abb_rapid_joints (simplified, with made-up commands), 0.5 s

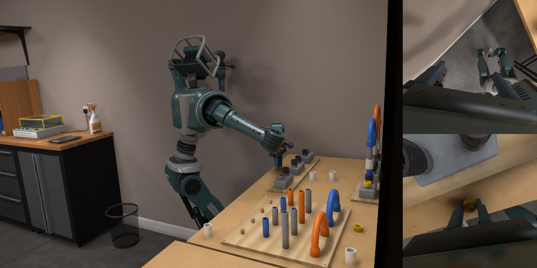R joints 50 52 -68 114 -116 90 117, 389 -221 11, 0 0 -100, -86 -51 0, 29. L joints 0 132 34 114 141 -96 25, 302 269 412, 0 -1 -100, -27 -96 1, 110. Torso joints 394. Base. Camera -539 -1703 585, 32 92 -21, 94 -34 -8
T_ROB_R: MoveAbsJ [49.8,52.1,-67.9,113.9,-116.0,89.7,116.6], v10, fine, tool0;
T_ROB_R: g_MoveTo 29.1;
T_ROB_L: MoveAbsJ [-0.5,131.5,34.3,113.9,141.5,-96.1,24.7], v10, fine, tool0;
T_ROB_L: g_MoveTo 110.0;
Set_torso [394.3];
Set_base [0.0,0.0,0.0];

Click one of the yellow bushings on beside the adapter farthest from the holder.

T_ROB_R: MoveAbsJ [62.8,40.8,-66.1,97.6,-109.3,98.0,94.9], v300, fine, tool0;
T_ROB_R: g_MoveTo 0.0;
Set_base [0.0,-0.1,0.0];
